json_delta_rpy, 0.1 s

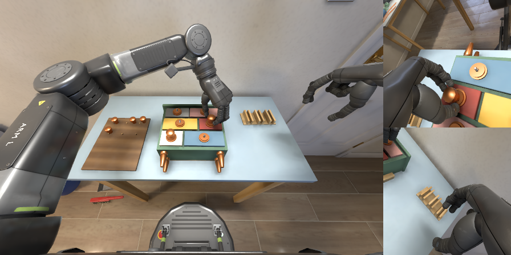R 381 -344 230, 0 0 -100, 94 33 0, 55, tips 15 12 125, 24 81 125, 6 82 125, -10 40 66, -22 39 59. L 428 -73 136, 1 0 -100, 71 70 1, 28, tips 16 -23 125, 24 -67 125, 7 -65 125, -10 -43 56, -22 -42 51. Base. Head 0 46. Camera 134 -3 468, 60 0 -80, 0 -100 0

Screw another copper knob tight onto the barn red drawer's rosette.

{"right": {"position": {"x": -0.5, "y": 0.3, "z": 0.3}}, "left": {"position": {"x": 0.0, "y": 0.1, "z": -0.5}, "rotation": {"roll": -0.3, "pitch": -0.1, "yaw": 11.0}, "grip": 0.32, "thumb": {"thumb_x": 0.0, "thumb_y": -1.6, "thumb_z": -1.0}, "index": {"index_x": 0.0, "index_y": -1.6, "index_z": 0.0}, "middle": {"middle_x": 0.1, "middle_y": -2.7, "middle_z": 0.0}, "ring": {"ring_x": 0.5, "ring_y": -0.5, "ring_z": 2.8}, "little": {"little_x": 0.4, "little_y": 1.1, "little_z": 1.4}}}
